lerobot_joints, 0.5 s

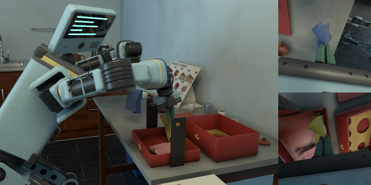R joints -23 128 59 106 97 -72 -41, 560 -293 109, 26 0 -97, 97 2 26, 3. L joints 140 10 -81 90 106 -102 -5, 462 -15 192, 0 1 -100, -100 -2 0, 3. Torso joints 302. Base. Camera 103 -1305 479, 28 93 -22, 96 -29 1
{"right_j1.pos": -23.0, "right_j2.pos": 128.2, "right_j3.pos": 59.2, "right_j4.pos": 105.9, "right_j5.pos": 96.6, "right_j6.pos": -71.5, "right_j7.pos": -41.2, "right_grip.pos": 3, "left_j1.pos": 139.9, "left_j2.pos": 9.5, "left_j3.pos": -81.1, "left_j4.pos": 90.3, "left_j5.pos": 106.3, "left_j6.pos": -101.7, "left_j7.pos": -5.4, "left_grip.pos": 3, "t1.pos": 301.8, "forward.pos": 0.0, "left.pos": 0.0, "turn_left.pos": 0.0}

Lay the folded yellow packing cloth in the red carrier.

{"right_j1.pos": -21.1, "right_j2.pos": 123.5, "right_j3.pos": 57.2, "right_j4.pos": 115.5, "right_j5.pos": 91.0, "right_j6.pos": -69.6, "right_j7.pos": -35.1, "right_grip.pos": 0, "left_j1.pos": 139.9, "left_j2.pos": 9.5, "left_j3.pos": -81.1, "left_j4.pos": 90.3, "left_j5.pos": 106.3, "left_j6.pos": -101.7, "left_j7.pos": -5.5, "left_grip.pos": 1, "t1.pos": 301.8, "forward.pos": 0.0, "left.pos": 0.2, "turn_left.pos": 0.0}
